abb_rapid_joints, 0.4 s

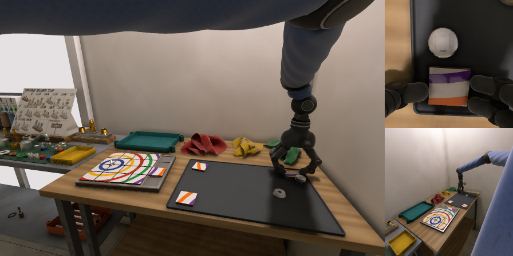R joints 102 38 -128 58 -68 23 1, 948 -542 19, 0 0 -100, -35 94 0, 50, tips 0 -37 161, 15 36 162, -15 36 162. Torso joints 634. Base. Camera 225 -571 390, 79 54 -29, 56 -83 -1
MoveAbsJ [101.5,37.8,-128.1,58.0,-67.7,23.3,1.5], vmax, fine, tool0;
g_MoveTo 50.3;
Set_thumb [0.0,-37.0,160.9];
Set_index [15.2,35.9,162.5];
Set_middle [-15.2,35.9,161.9];
Set_torso [634.3];
Set_base [0.0,0.0,0.0];

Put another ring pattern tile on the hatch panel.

MoveAbsJ [101.1,37.9,-128.0,58.0,-67.4,23.1,1.6], vmax, fine, tool0;
g_MoveTo 49.8;
Set_index [15.2,35.8,162.6];
Set_middle [-15.2,35.5,161.4];
